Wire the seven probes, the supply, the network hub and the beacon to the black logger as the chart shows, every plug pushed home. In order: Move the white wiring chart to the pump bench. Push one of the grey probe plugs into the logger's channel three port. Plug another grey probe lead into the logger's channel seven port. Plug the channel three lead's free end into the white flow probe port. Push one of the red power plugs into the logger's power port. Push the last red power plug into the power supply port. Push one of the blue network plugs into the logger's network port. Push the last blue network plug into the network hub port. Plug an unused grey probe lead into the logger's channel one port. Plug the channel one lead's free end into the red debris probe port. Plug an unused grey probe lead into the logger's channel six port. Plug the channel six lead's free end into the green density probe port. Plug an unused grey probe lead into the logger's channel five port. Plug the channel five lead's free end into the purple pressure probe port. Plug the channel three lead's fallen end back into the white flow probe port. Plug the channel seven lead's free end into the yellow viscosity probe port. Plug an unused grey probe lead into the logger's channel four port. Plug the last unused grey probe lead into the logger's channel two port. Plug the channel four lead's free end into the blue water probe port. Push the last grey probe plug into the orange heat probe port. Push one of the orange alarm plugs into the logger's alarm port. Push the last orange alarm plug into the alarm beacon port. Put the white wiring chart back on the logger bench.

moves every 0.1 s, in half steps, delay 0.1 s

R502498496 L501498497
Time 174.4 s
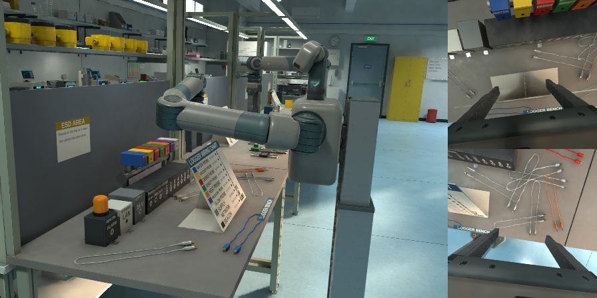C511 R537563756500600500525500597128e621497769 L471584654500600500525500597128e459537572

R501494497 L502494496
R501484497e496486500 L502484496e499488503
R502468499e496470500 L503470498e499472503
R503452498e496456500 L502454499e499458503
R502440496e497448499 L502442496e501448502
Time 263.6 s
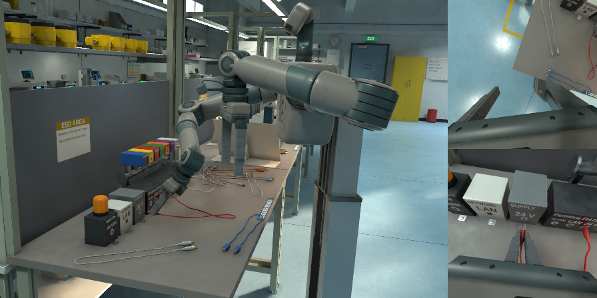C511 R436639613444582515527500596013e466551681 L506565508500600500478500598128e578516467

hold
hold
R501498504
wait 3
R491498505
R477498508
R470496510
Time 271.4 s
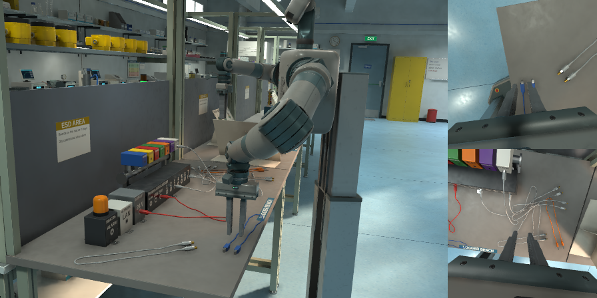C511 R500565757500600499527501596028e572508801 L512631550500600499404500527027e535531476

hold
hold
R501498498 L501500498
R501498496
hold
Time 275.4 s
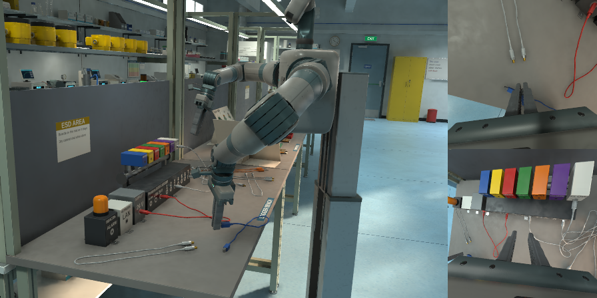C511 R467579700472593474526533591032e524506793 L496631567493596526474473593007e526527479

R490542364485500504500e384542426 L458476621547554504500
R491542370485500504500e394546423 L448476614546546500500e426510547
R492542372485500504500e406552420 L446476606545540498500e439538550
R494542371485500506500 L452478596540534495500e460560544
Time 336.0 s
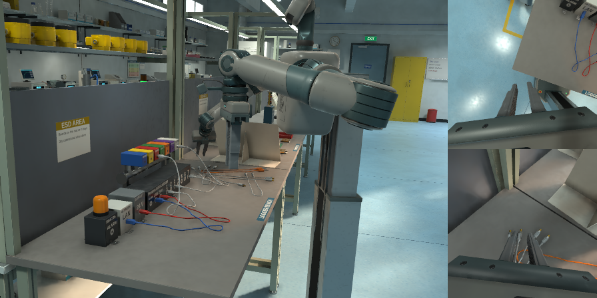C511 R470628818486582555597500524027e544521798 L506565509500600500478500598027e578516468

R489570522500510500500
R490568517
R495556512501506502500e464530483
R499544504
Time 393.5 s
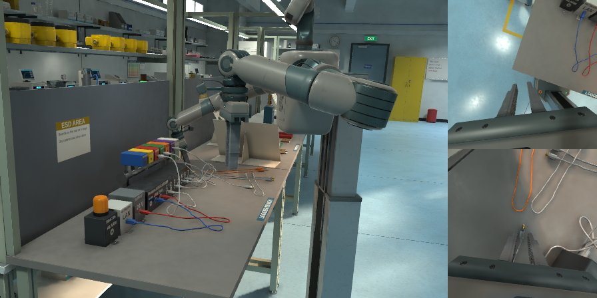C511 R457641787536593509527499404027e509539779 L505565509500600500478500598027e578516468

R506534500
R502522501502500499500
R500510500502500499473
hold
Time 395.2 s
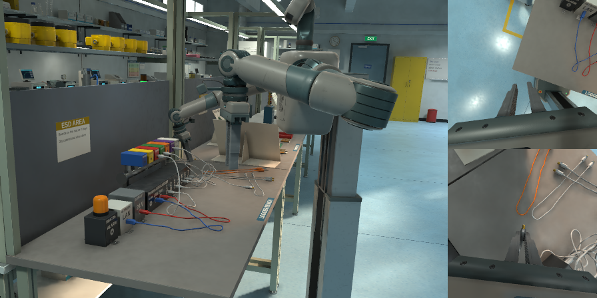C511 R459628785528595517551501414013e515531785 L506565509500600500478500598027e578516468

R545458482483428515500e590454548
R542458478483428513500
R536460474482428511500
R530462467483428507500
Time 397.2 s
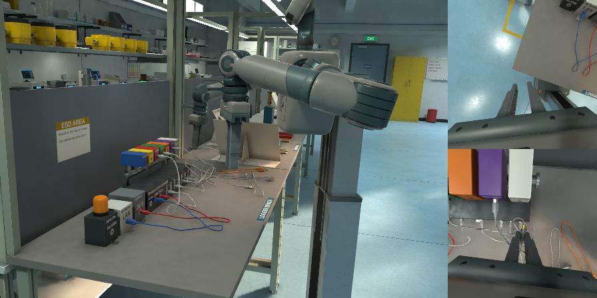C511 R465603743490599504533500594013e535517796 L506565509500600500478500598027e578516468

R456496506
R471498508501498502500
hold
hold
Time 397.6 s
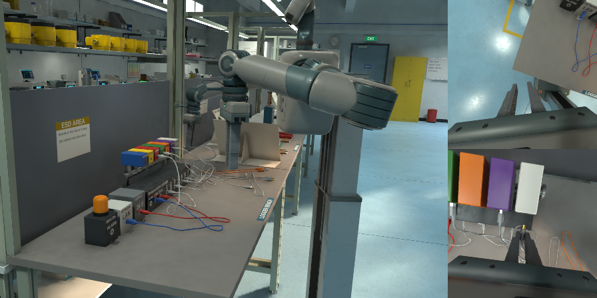C511 R458602743490599503527500596013e529518794 L506565509500600500478500598027e578516468

R502496499
hold
R498498501
R486500504
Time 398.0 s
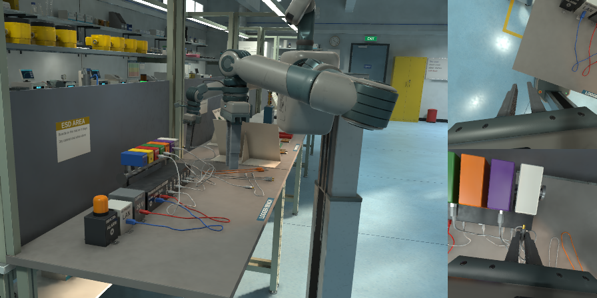C511 R458602743489599503527500596013e529518794 L506565509500600500478500598027e578516468

R474500505
R466498505
R466498505
R471498506
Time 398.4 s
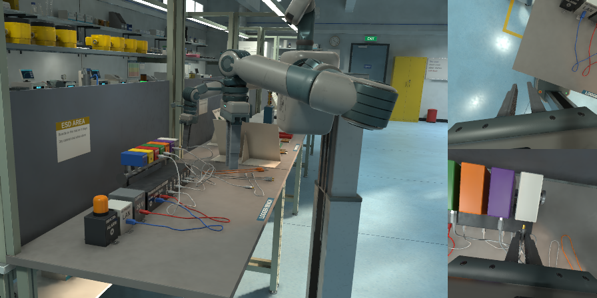C511 R453602744490599503527500596013e527519793 L506565509500600500478500598027e578516468

R477498506
R481498507
R474498509
R466498511
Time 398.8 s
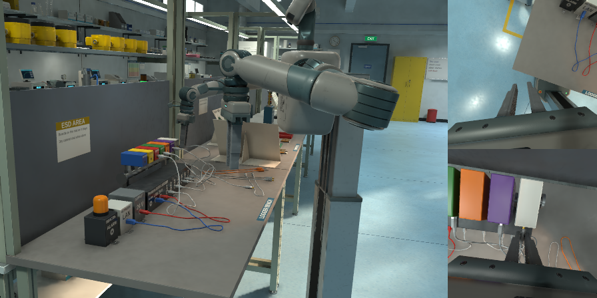C511 R451602744492600502527500596013e524520792 L506565509500600500478500598027e578516468

R460500513
hold
hold
hold
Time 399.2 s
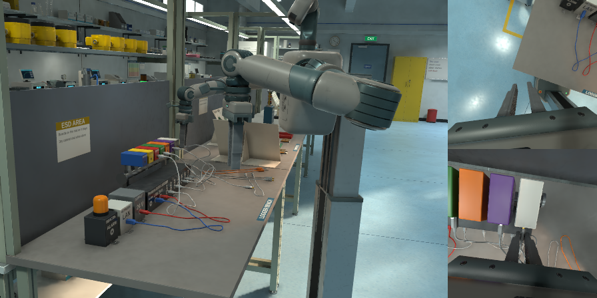C511 R451602744495600502527500596013e522520790 L507565508500600500478500598027e577515468

R475500509
R489500505
R502500501
R512498499
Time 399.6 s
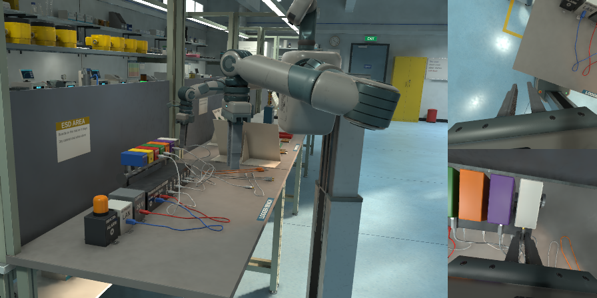C511 R450602744492600503527500596013e522520791 L506565509500600500478500598027e578516468

R506496498
R496494501
R488494503
R481494507
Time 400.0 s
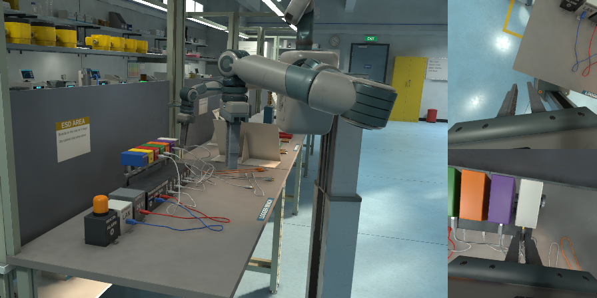C511 R450602744490599503527500596013e524520792 L506565509500600500478500598027e578516468

R481494507
hold
hold
R493496504
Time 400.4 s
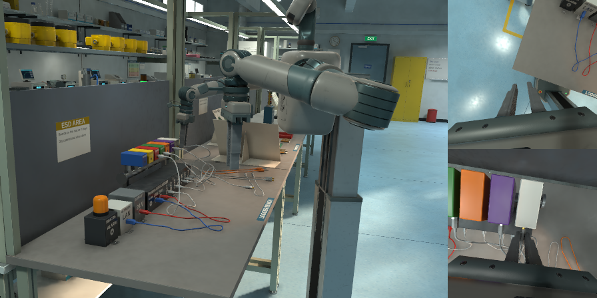C511 R450602744492600502527500596013e523520791 L506565508500600500478500598027e578516468

R502496501
R512496499
R524496496
R531496494
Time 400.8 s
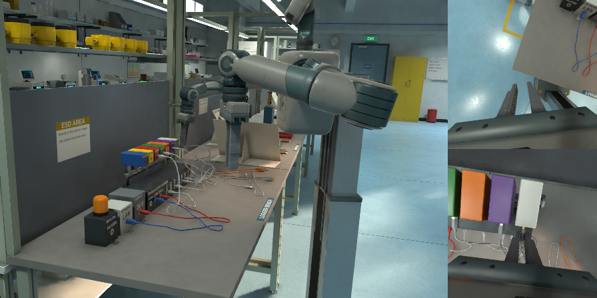C511 R451602744489599503527500596013e525520792 L505565509500600500478500598027e578516468

R531496494
hold
R510500499
hold
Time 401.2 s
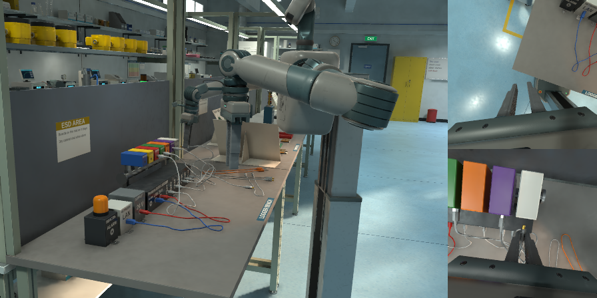C511 R455601743489599503527500596013e528519793 L506565509500600500478500598027e578516468

R502500499
hold
hold
hold
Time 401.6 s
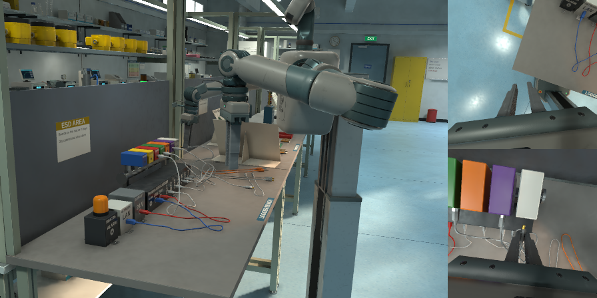C511 R455602743489599503527500596013e528519793 L506565509500600500478500598027e578516468

R502498501
R502498501
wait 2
R493500504502500506500
R483500507504500514500e502496501
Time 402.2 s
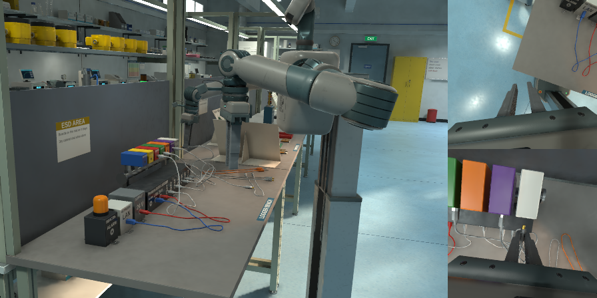C511 R455601743489599503527500596013e528519793 L506565509500600500478500598027e578516468

R477500508504500514500e500498500
R477500508503500512500e498494501
R479500506e493500498
R481498505
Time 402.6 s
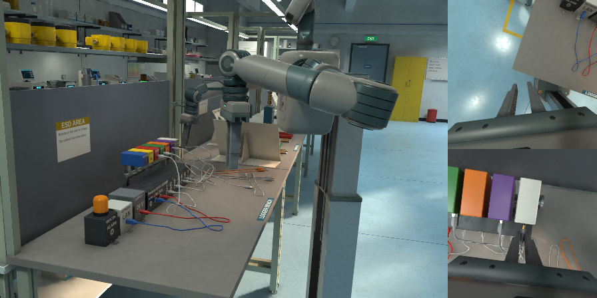C511 R451602744482598505527500596013e528519794 L506565509500600500478500598027e578516468

R483498505
R481498507
R479498508
R477498508
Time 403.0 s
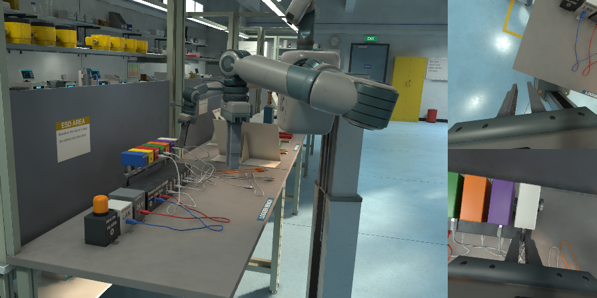C511 R449602745482598505527500596013e527519793 L506565509500600500478500598027e578516468

R479500508
hold
hold
hold
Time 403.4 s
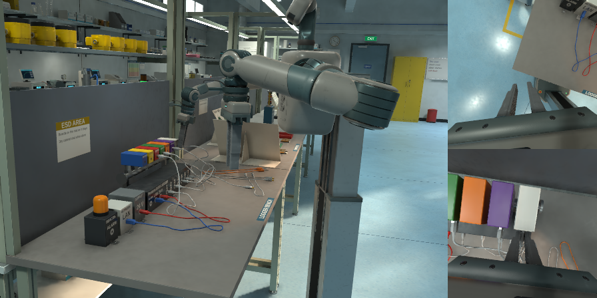C511 R448602745483598505527500596013e525519792 L506565508500600500478500598027e578515468

R491500505
R495500504501500504514
R497500503
hold
hold
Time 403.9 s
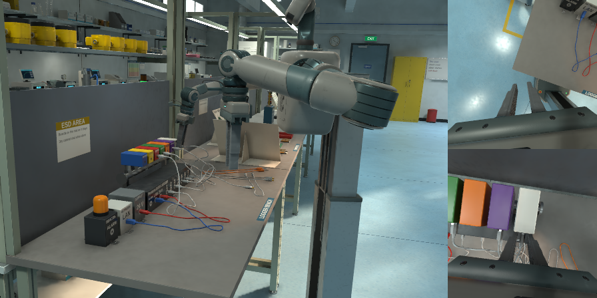C511 R446602745482598505527500596027e525519792 L506565509500600500478500598027e578515468

hold
hold
hold
hold
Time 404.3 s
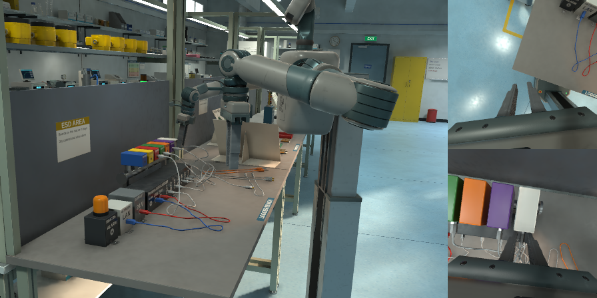C511 R447602745482598505527500596027e526519793 L506565509500600500478500598027e578516468

hold
hold
R506478500
R512458499
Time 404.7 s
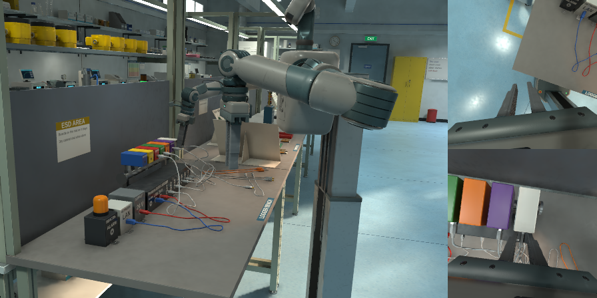C511 R447602745482598505527500596027e526519793 L506565509500600500478500598027e578516468

R525444493
R542446488
R574458482500498500500
R601472475500494500500
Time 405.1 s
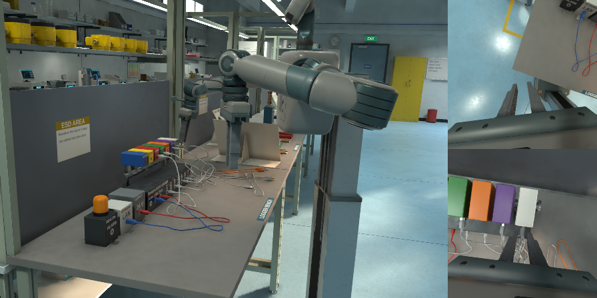C511 R451594744481598505527500596027e529517794 L506565509500600500478500598027e578516468

R612490478500482500500
R604502486498466501500
R586514497499448502500
R572522505499434502500
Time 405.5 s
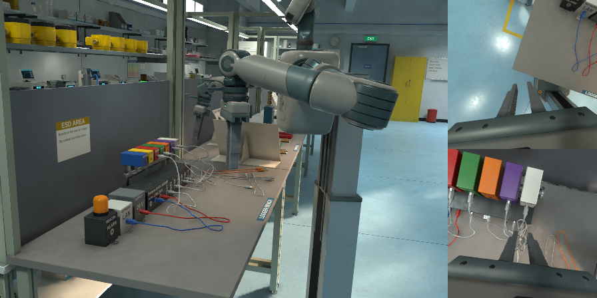C511 R468591741480598504517500599027e541514798 L506565509500600500478500598027e578516468

R563526510499426502500
R561528512499424502500
R561526512499424502500
R563526512499424502500
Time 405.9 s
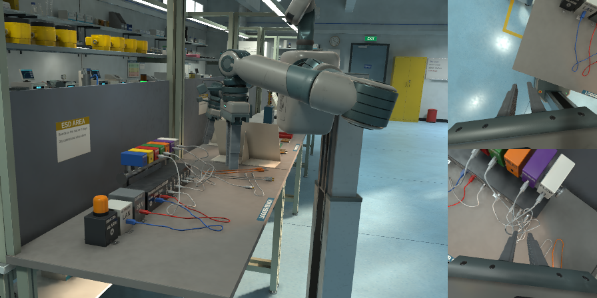C511 R480595742479598494474500597027e556510801 L506565509500600500478500598027e578516468

R563526512499424502500
R564526514499424502500e554484502
R563528512499424502500e548486499
R560526508499424502500e535492499
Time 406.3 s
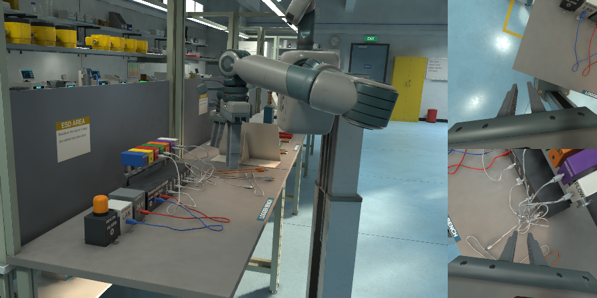C511 R492601744483597484432500574027e568505802 L506565509500600500478500598027e578516468

R559526503498424501500
R558526501498424501500
R555526495496424501500
R554526492496422501500
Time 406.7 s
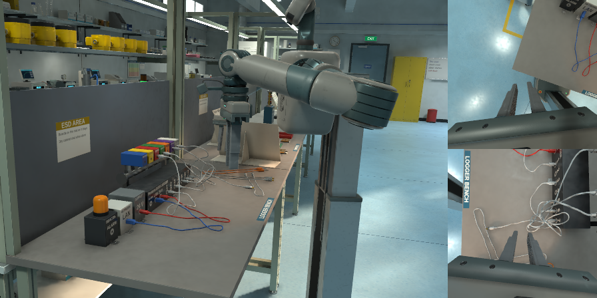C511 R502605745492597477406500535027e573504801 L506565509500600500478500598027e578516468

R550524486496422501500
R549524482498424501500
R545524482498424499500
R544526478498424499500
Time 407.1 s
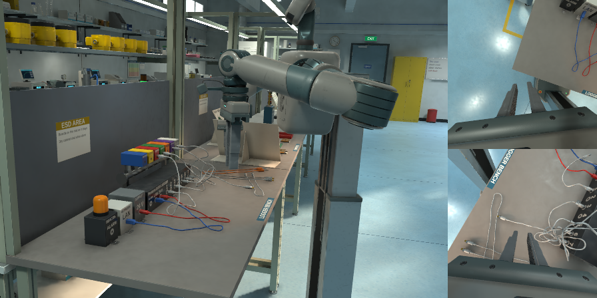C511 R511610743503596473401500487027e571504801 L506565509500600500478500598027e578516468

R541524476498424499500
R543524476498424499500
R541524476498424499500
R542524478498424499500
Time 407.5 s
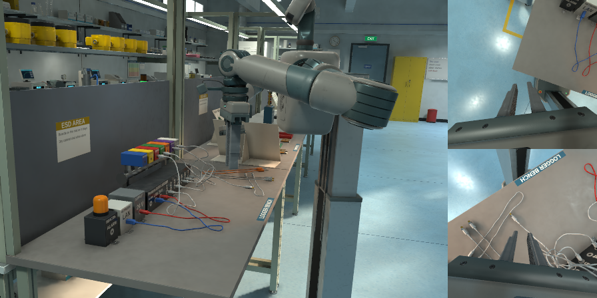C511 R519615739516596477418500443027e564508802 L506565509500600500478500598027e578516468

R540524479498424499500
R540524479499426498500
R536528482499432498500
R531530485499440498500
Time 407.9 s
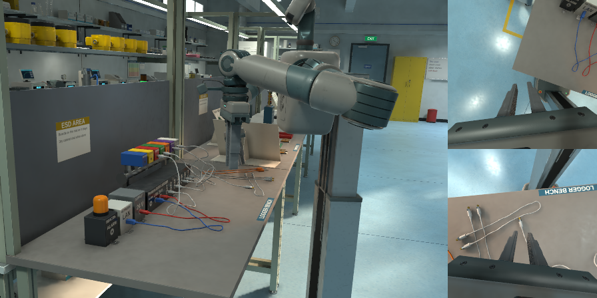C511 R526620735526595486454499411027e556514801 L506565509500600500478500598027e578516468

R522534490499460498500
R511536495500478500500
R506526498
Re487500497
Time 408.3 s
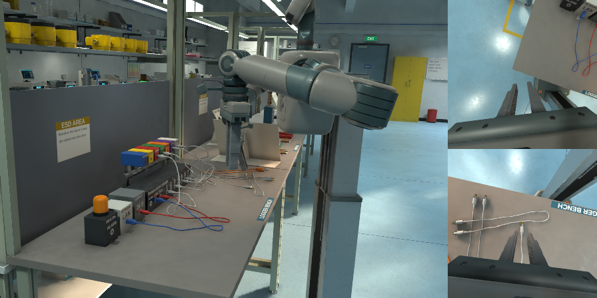C511 R530626733531595494481500402027e549520799 L506565509500600500478500598027e578516468

R502502499
hold
hold
hold
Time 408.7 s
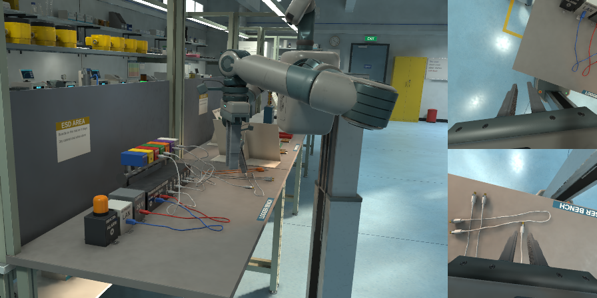C511 R530628733530595494482500402027e548520799 L506565509500600500478500598027e578516468

hold
hold
hold
R500500500
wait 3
R508516500500504500500
R515536500500508500500
R525560499500512500500
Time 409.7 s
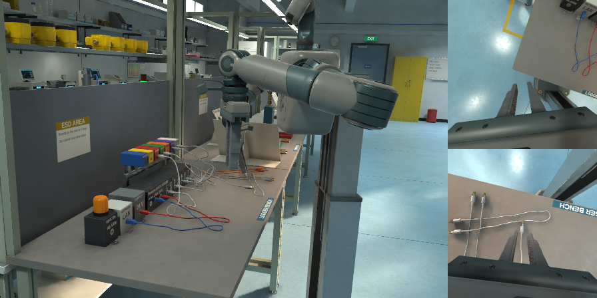C511 R530628732530595494481500402027e547521799 L506565509500600500478500598027e578516468

R527572501500514500500
R523568500500512500500
R515558500
R508546500
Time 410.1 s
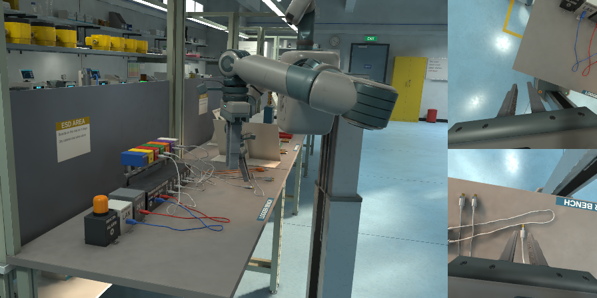C511 R534640732530595492474500404027e546525798 L506565509500600500478500598027e578516468

R504538499
R502524499
hold
hold
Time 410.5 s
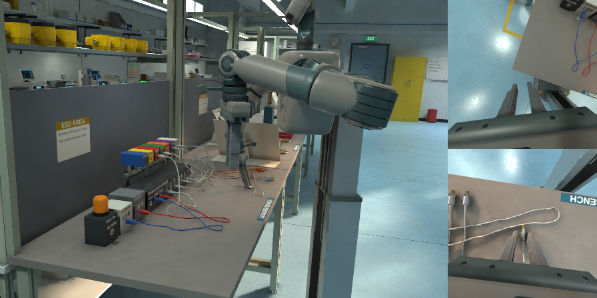C511 R535648732530595491473500404027e543529797 L506565509500600500478500598027e578516468

hold
R502498499500502500473
hold
hold
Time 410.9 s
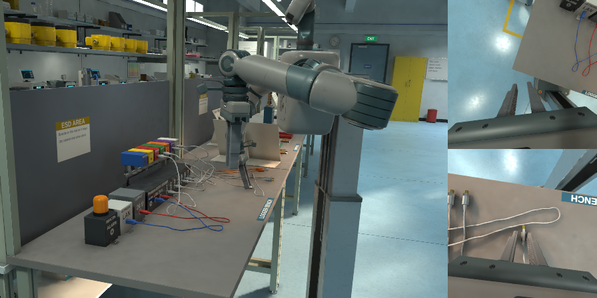C511 R535648732530595491472500404013e543530796 L506565509500600500478500598027e578516468

hold
R499490502
R497472503
R491448505
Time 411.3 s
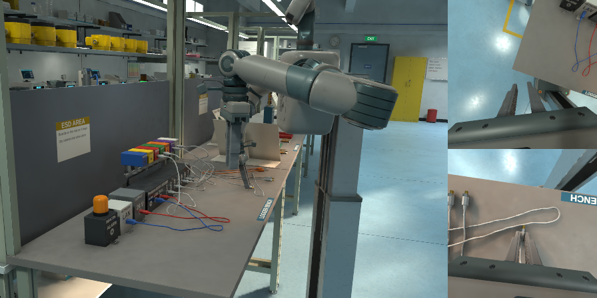C511 R535648732530595491472500404013e543529797 L506565509500600500478500598027e578516468

R487426506
R485420504
R488430503
R492454502
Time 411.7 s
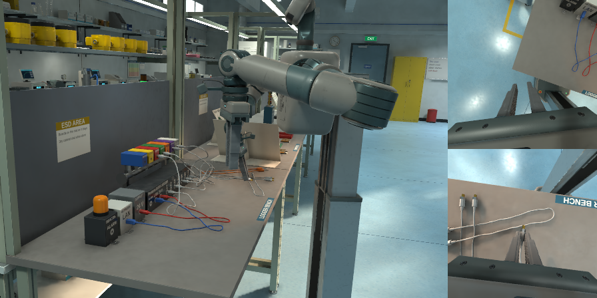C511 R532636733530595491472500404013e548523799 L506565509500600500478500598027e578516468

R499476502
hold
hold
hold
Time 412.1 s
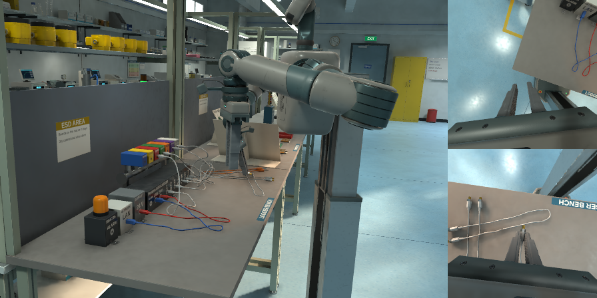C511 R531630733530595491472500404013e550520799 L506565509500600500478500598027e578516468

R495498491500510500500
R487494483500524500500
R475490468500542500500
R464488458501556502500
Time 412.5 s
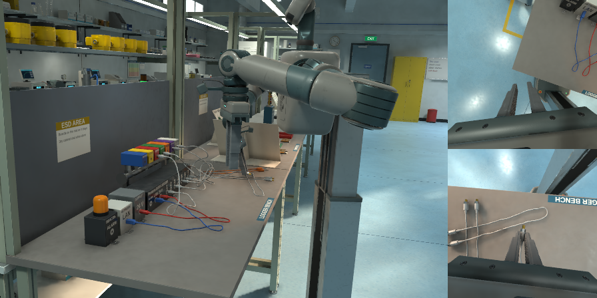C511 R530630731529595488463500407013e549521799 L506565509500600500478500598027e578516468

R457484449501568502500
R454484446500574500500
R454482444498576501500
R451482443498578501500
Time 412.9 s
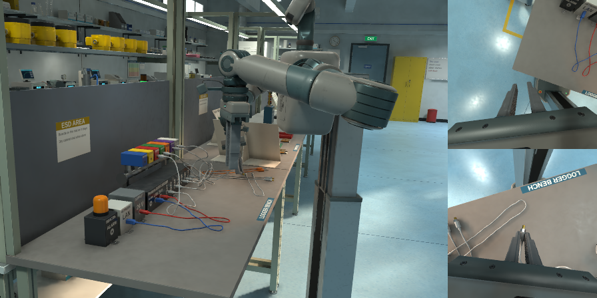C511 R522627722522595478428501430013e548521799 L506565509500600500478500598027e578516468

R450482445500578500500
R448482446500578500500
R448482446500578500500
R447482444500578500500
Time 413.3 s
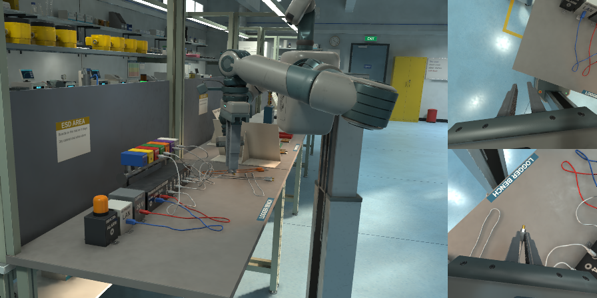C511 R512624712509595470404501472013e545523798 L506565509500600500478500598027e578516468

R445480442500578500500e461524488
R441478442499578502500e451528480
R438478440499578502500
R436478441500578500500
